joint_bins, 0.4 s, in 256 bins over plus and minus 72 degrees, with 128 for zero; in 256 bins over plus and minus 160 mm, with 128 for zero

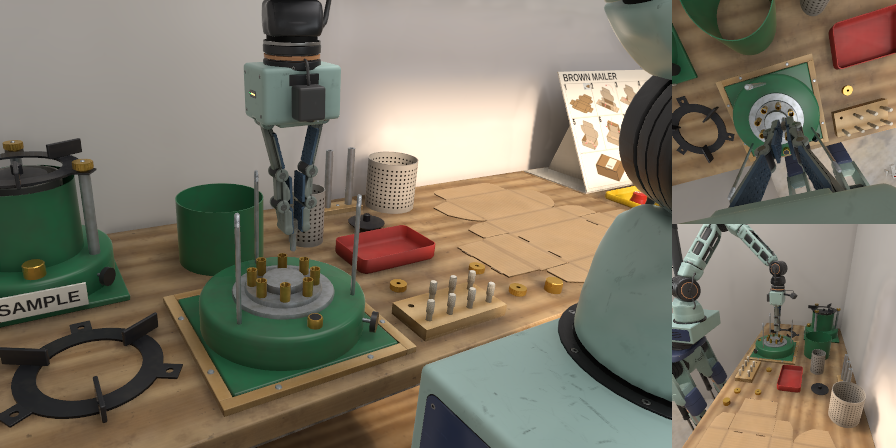R joints -57 31 -54 115 30 50 -14, 445 87 148, 0 -3 -100, 0 -100 3, 9. Torso joints 407. Base. Camera -112 361 398, 79 -48 -39, -50 -87 5

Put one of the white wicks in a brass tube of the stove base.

122 132 132 125 129 128 138 0 128 128 128 128
